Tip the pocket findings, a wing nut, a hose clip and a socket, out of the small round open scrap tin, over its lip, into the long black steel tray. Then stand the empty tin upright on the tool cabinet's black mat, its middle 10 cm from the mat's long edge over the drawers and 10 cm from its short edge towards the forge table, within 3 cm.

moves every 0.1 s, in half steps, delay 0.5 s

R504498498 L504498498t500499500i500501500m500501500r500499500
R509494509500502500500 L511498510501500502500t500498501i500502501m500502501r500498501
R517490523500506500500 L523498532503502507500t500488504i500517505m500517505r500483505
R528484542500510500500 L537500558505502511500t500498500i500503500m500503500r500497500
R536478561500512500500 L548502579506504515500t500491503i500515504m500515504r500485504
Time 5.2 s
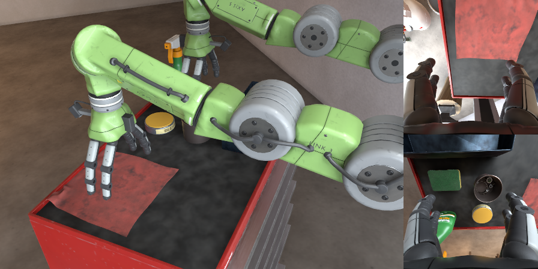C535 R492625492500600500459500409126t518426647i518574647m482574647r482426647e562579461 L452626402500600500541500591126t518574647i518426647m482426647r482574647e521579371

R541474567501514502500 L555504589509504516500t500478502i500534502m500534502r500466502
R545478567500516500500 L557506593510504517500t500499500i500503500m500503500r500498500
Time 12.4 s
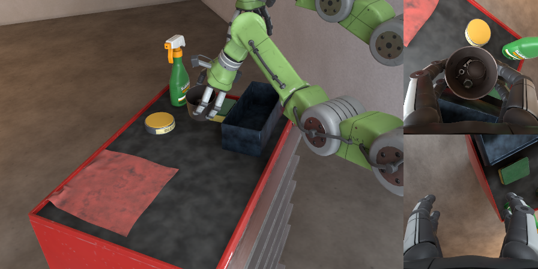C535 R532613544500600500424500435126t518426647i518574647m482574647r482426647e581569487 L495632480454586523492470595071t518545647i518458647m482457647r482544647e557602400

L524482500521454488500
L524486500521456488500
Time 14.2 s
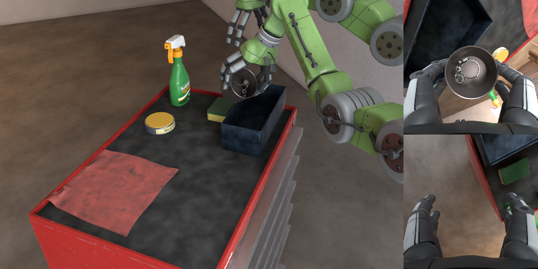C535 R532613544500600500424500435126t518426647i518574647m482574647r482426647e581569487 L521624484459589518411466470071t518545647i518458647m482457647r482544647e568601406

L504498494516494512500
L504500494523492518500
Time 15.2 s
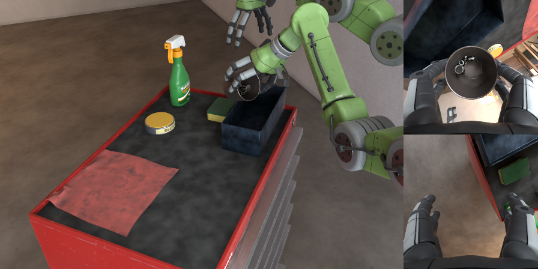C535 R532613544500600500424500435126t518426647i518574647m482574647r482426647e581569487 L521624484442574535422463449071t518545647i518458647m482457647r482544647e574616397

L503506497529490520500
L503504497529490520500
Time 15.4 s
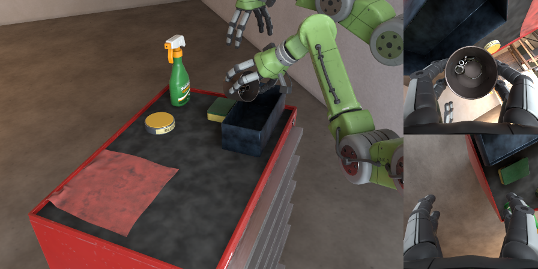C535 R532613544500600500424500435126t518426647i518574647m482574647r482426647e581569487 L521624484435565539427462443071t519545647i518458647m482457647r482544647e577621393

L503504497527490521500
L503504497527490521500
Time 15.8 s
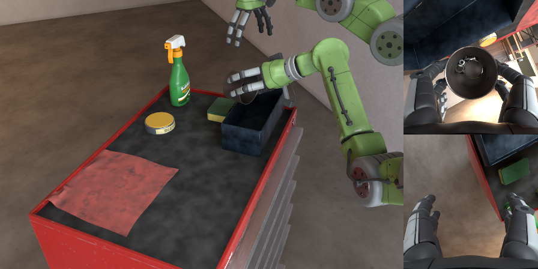C535 R532612544500600500424500435126t518426647i518574647m482574647r482426647e581569487 L521625484424546546437466430071t519545647i518458647m482457647r482544647e581628386

L503502497529490520500
L503500497526490519500
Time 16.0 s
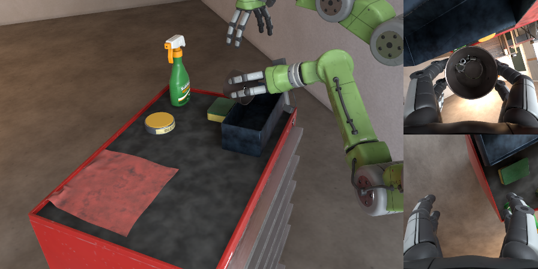C535 R532613544500600500424500435126t518426647i518574647m482574647r482426647e581569487 L521625484419536547443468424071t519545647i518458647m482457647r482544647e583630383

L501500497523492516500
L501500497519494513500
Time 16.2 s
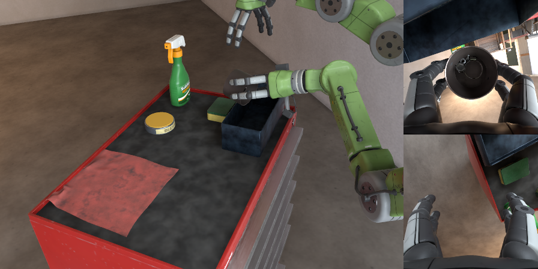C535 R532613544500600500424500435126t518426647i518574647m482574647r482426647e581569487 L521625484415525546448472419071t519545647i518458647m482457647r482544647e584632381

L501500497516494511500
L503500497510496507500
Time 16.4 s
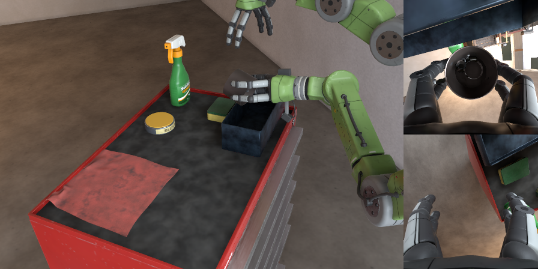C535 R532613544500600500424500435126t518426647i518574647m482574647r482426647e581569487 L521626484412514545453477415071t519545647i518458647m482457647r482544647e585633380

hold
hold
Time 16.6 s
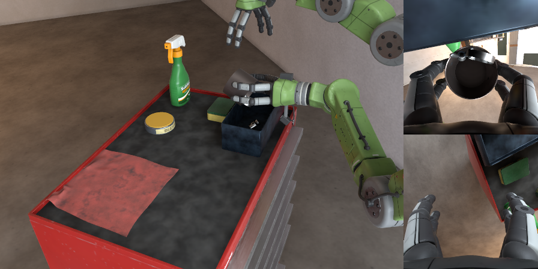C535 R532612544500600500424500435126t518426647i518574647m482574647r482426647e581569487 L521625484410504543457482412071t519545647i518458647m482458647r482544647e585633380

hold
hold
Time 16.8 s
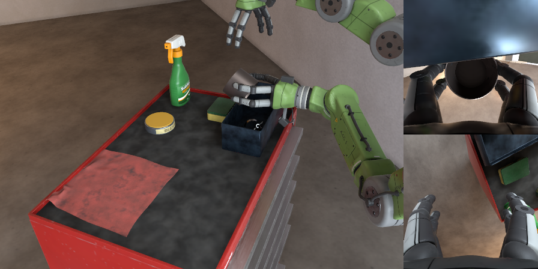C535 R532613544500600500424500435126t518426647i518574647m482574647r482426647e581569487 L521625484409498541459485410071t519545647i518458647m482458647r482544647e585633381

L493494479491504500500
L483492457481508497500
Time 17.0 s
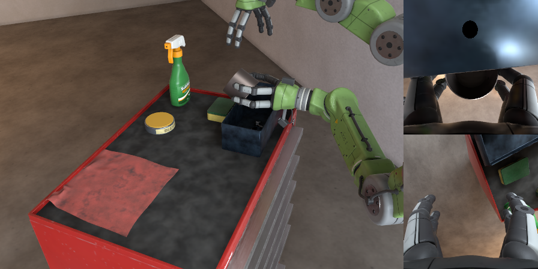C535 R532613544500600500424500435126t518426647i518574647m482574647r482426647e581569487 L522626484409496541460486409071t519545647i518458647m482458647r482544647e585633381

L472488432472512495500
L466486412464516494500
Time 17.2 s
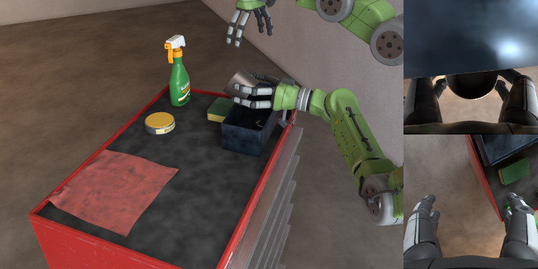C535 R532613544500600500424500435126t518426647i518574647m482574647r482426647e581569487 L522626484409497541460486409071t519545647i518458647m482458647r482544647e585633381

L460486400456520493500
L458486394449522494500
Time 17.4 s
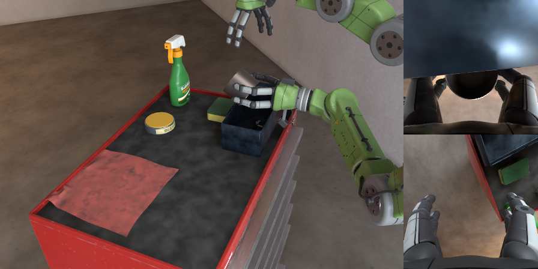C535 R532613544500600500424500435126t518426647i518574647m482574647r482426647e581569487 L521625483409498542459484410071t519545647i518458647m482457647r482544647e585634379

L457490397447522493500
L459494402447522493500
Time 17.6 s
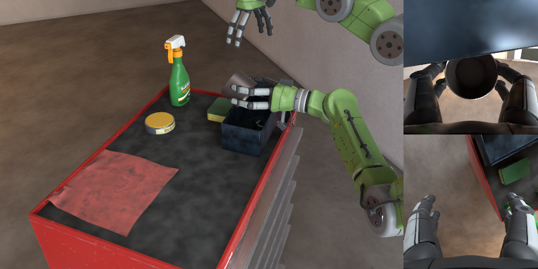C535 R532613544500600500424500435126t518426647i518574647m482574647r482426647e581569487 L518625476411504546455476414071t519545647i518458647m482458647r482544647e584637372

L461496408444522492500
L463500411444524492500
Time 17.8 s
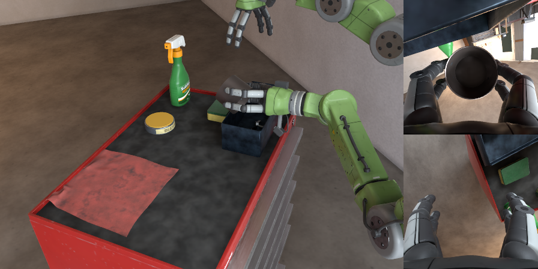C535 R532612544500600500424500435126t518426647i518574647m482574647r482426647e581569487 L514624466415515551448464423071t519545647i518458647m482458647r482544647e583639363

L464502413444524492500e470486511
L465506415444522492500
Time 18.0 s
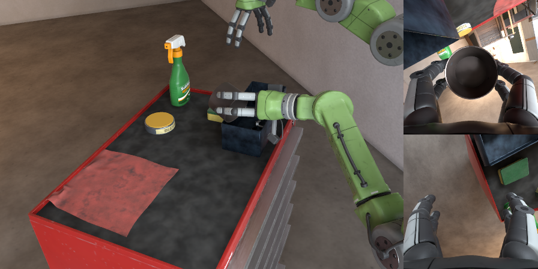C535 R532612544500600500424500435126t518426647i518574647m482574647r482426647e581569487 L509623455420527554440452436071t519545647i518458647m482458647r482544647e583640356

L465506421446522491500
L466510423445522489500
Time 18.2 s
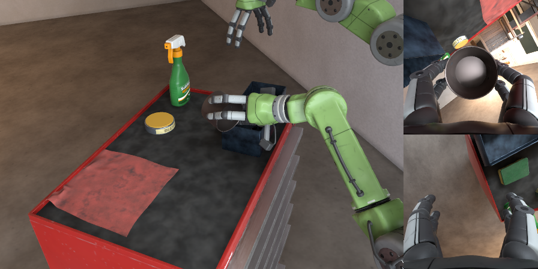C535 R532612544500600500424500435126t518426647i518574647m482574647r482426647e581569487 L505623445426540554434442452071t519545647i518458647m482458647r482544647e582639353

L468514427443522490500
L469516431443522490500
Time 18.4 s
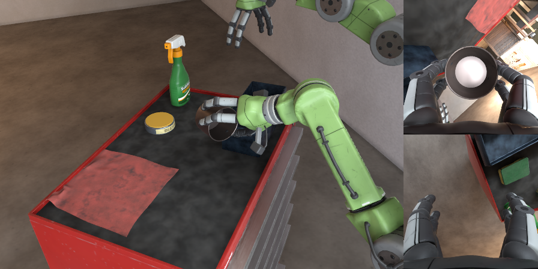C535 R532613544500600500424500435126t518426647i518574647m482574647r482426647e581569487 L501624436432553551429436471071t519545647i518458647m482458647r482544647e579637353

L471518434443522490500
L473520440444522492500
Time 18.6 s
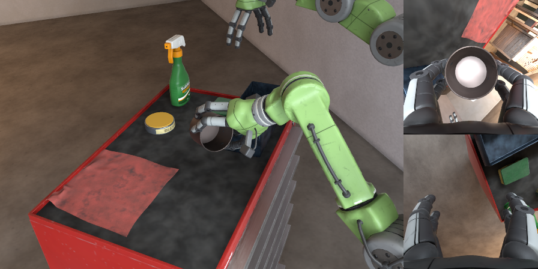C535 R532612544500600500424500435126t518426647i518574647m482574647r482426647e581569487 L498625427438564545425434491071t519545647i518458647m482458647r482544647e576635355

L476524445442522493500
L478528451442522493500
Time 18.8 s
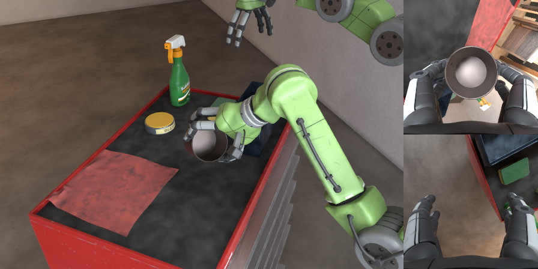C535 R532613544500600500424500435126t518426647i518574647m482574647r482426647e581569487 L495627419444574536423437511071t519545647i518458647m482457647r482544647e571632356

L481530458444522492500
L484534463444522492500
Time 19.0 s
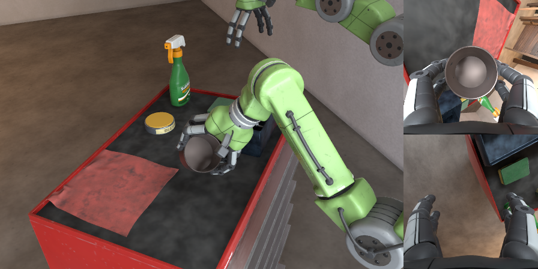C535 R532613544500600500424500435126t518426647i518574647m482574647r482426647e581569487 L492629412449583525423444530071t519545647i518458647m482457647r482544647e568628358

L486536469444522492500
L490538474448522492500
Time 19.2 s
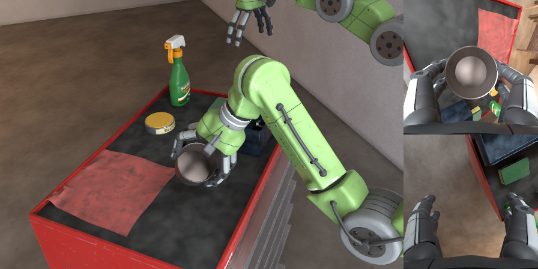C535 R532613544500600500424500435126t518426647i518574647m482574647r482426647e581569487 L489632406453588512425454547071t519545647i518458647m482457647r482544647e565624359

L493544479463516495500
L494548481479508498500
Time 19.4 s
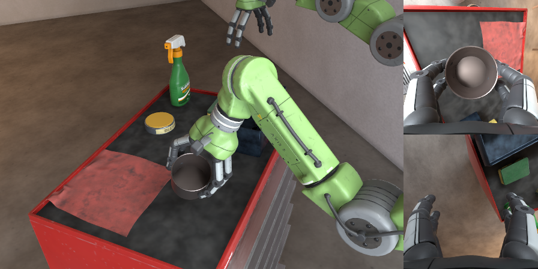C535 R532613544500600500424500435126t518426647i518574647m482574647r482426647e581569487 L487635401457590497428467562071t519545647i518458647m482458647r482544647e564620361

L497544484
L500534489
